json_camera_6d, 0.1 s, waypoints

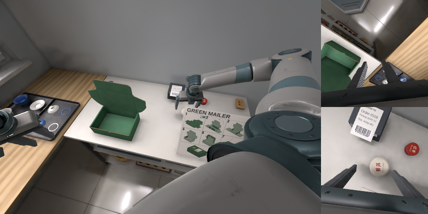R 170 1 892, -1 45 89, 100 -2 2, 122. L -459 125 524, -14 43 89, -84 43 -34, 50. Base. Head -33 52. Camera 786, 0 -62 -78
{"right": {"position": [0.170, 0.001, 0.892], "rotation": [-0.030, -0.894, 0.447, 1.000, -0.023, 0.021], "gripper": 0.122}, "left": {"position": [-0.459, 0.125, 0.524], "rotation": [0.523, 0.799, -0.297, -0.840, 0.425, -0.337], "gripper": 0.050}, "base": [0.000, 0.000, 0.000], "head": [-0.578, 0.899]}

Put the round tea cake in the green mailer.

{"right": {"position": [0.190, 0.015, 0.919], "rotation": [-0.032, -0.897, 0.441, 0.999, -0.025, 0.023], "gripper": 0.122}, "left": {"position": [-0.460, 0.125, 0.524], "rotation": [0.523, 0.798, -0.300, -0.840, 0.423, -0.340], "gripper": 0.049}, "base": [0.000, 0.000, 0.000], "head": [-0.576, 0.899]}
